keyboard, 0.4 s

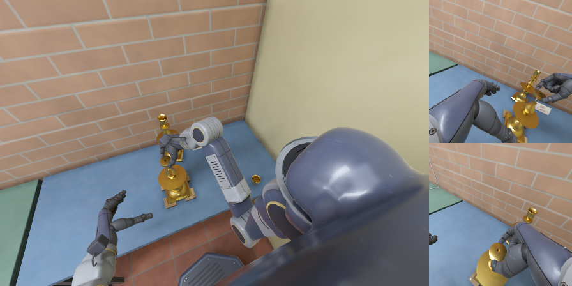R -174 507 341, -36 89 -27, -60 0 80, 24, tips 15 20 124, 15 73 126, 6 45 63, -10 43 56, -22 42 51. L -243 520 183, 43 55 72, 84 6 -54, 96, tips 15 12 123, 21 -106 124, 4 -106 125, -13 -107 122, -28 -104 102. Base. Camera 761, 0 77 64, 100 0 0

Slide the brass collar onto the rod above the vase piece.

R> f4 x15
